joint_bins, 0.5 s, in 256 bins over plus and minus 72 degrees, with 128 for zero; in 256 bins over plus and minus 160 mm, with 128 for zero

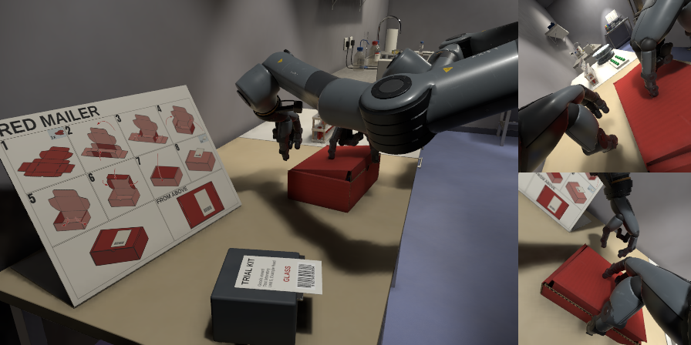R joints 66 39 -80 120 36 -87 96, 490 40 102, -6 0 -100, 100 2 -6, 58, tips 17 -3 124, 28 98 125, 6 44 75, -13 40 67. L joints 55 38 -43 73 100 -67 -51, 646 72 99, -3 -18 -98, -15 97 -17, 44, tips 18 -17 123, 26 -78 125, 6 -78 125, -13 -40 67. Torso joints 688. Base. Camera 185 910 404, 51 -78 -36, -84 -55 -1

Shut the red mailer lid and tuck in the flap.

126 127 128 124 133 130 125 149 128 128 128 128 126 128 128 128 128 128 128 128 111 166 136 169 114 148 167 84 128 123 127 127 133 128 128 133 127 128 128 127 129 128 128 128
